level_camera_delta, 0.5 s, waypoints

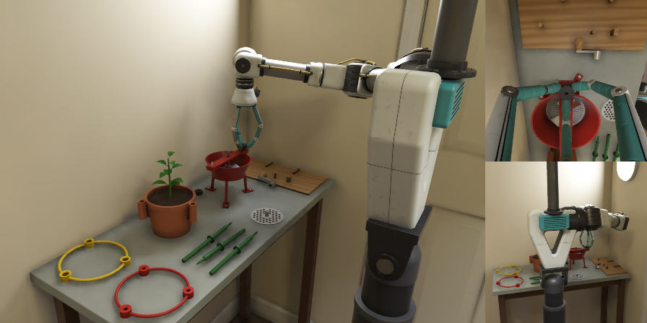R 13 509 1383, 0 100 0, 46 0 -89, 21, tips 0 -16 198, 16 8 198, -15 9 198. Base. Camera 1488, 1 38 92, 100 -2 0

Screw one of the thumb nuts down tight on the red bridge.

R500500499501648499485t500517494i477489491m521488491 B500500500
